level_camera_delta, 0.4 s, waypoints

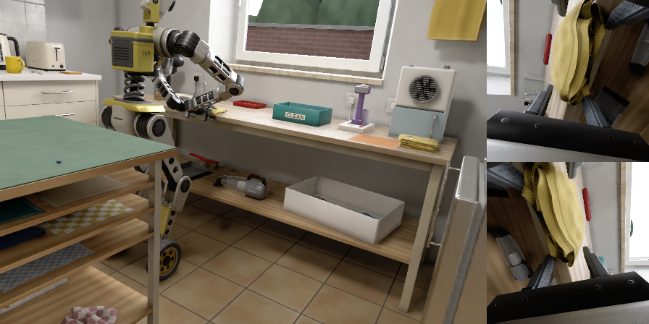R -147 332 2085, 51 29 81, 16 -96 24, 56. L -251 333 2149, 51 29 81, -15 96 -25, 56. Base. Camera 1121, 2 28 96, 100 -8 0

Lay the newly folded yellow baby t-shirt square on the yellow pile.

R501500501500500500491 L500500500500500500491 B500500500
